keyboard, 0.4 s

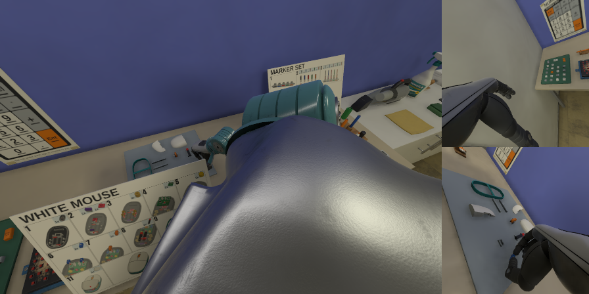R -77 610 418, 0 100 0, -77 0 64, 1, tips 18 34 106, 19 57 108, 7 43 67. L -502 215 -375, 0 100 0, 93 0 -36, 96, tips 15 12 123, 21 -106 124, 4 -106 125. Base. Head -69 51. Camera 1454, 0 78 63, 100 0 0

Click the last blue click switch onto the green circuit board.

R> d51 r21 s15 e7 x1 middle 0 0 -1
